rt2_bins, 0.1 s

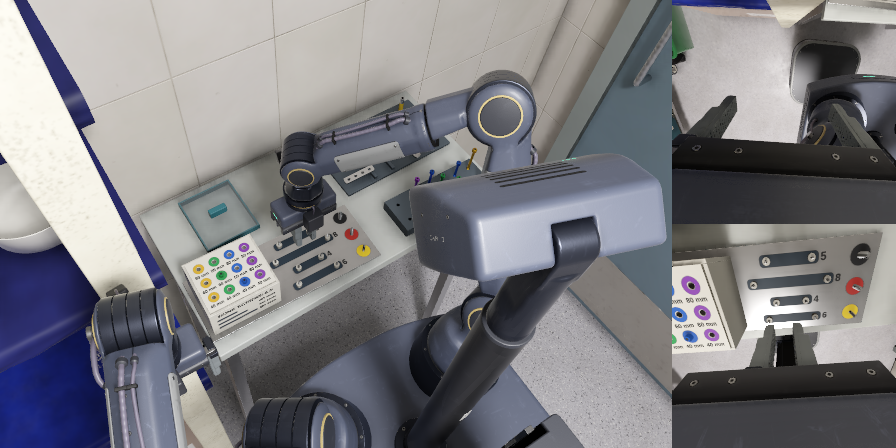R 390 -9 989, -3 0 -100, 1 -100 0, 20. L 191 312 1123, 0 0 -100, 0 -100 0, 110. Base. Camera -126 276 1944, 45 -31 -84, -52 -85 4

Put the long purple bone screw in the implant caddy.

0 130 105 128 128 128 128 209 128 128 128 128 128 128 0 128 128 128
